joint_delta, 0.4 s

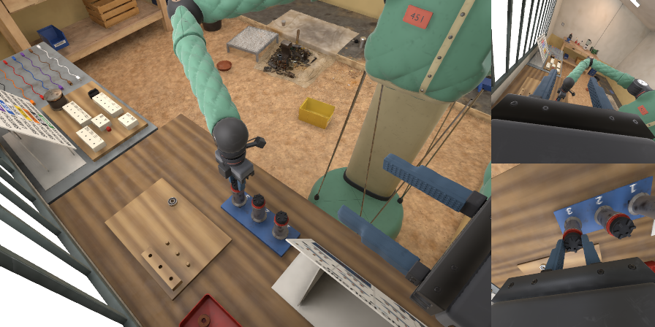R joints 72 56 -89 115 -106 81 69, 675 -261 145, 0 0 -100, 16 99 0, 32. L joints 57 9 -5 88 -75 97 158, 839 93 637, -18 -98 -10, -95 15 26, 60. Torso joints 821. Base. Camera 1029 100 888, -45 -41 -79, -62 78 -5

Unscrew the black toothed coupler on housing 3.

R527500468501509487003468 L501500500500500500501500 T499 B500500500
